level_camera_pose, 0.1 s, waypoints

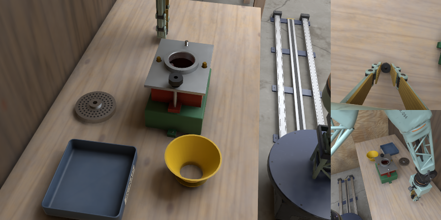R -4 691 1087, 1 100 -1, -18 -1 -98, 34. Camera 1555, 1 72 70, 100 -1 0
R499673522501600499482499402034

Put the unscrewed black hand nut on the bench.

R499676523500600500479500402026
